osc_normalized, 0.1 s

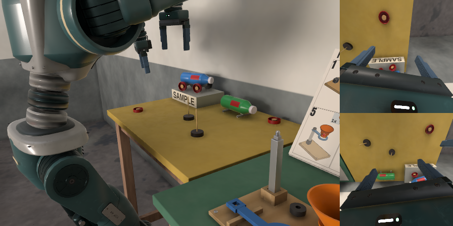R 416 -18 274, 0 0 -100, 0 100 0, 110. L 436 215 177, 14 -1 -99, 45 89 6, 110. Base. Camera -246 -793 353, 59 74 -31, 77 -64 -6

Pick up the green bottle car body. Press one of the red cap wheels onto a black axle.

[0.000, 0.000, 0.000, 0.000, 0.000, 0.000, -1.00, 0.008, 0.004, 0.018, 0.031, -0.017, -0.021, -1.00, 0.000, 0.000, 0.000]
